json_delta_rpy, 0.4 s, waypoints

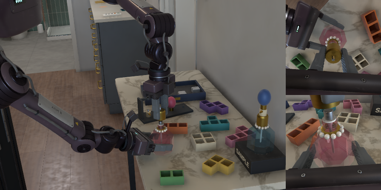R 550 -2 34, 70 63 -35, 67 -74 0, 76. L 550 -1 139, 0 0 -100, 43 90 0, 31. Base. Camera 756 -1039 657, -23 89 -39, 97 22 -5

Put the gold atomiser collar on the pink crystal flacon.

{"right": {"position": {"x": 0.0, "y": -0.4, "z": -0.3}, "grip": 0.59}, "left": {"position": {"x": 0.2, "y": -1.5, "z": -15.9}, "grip": 0.20}}
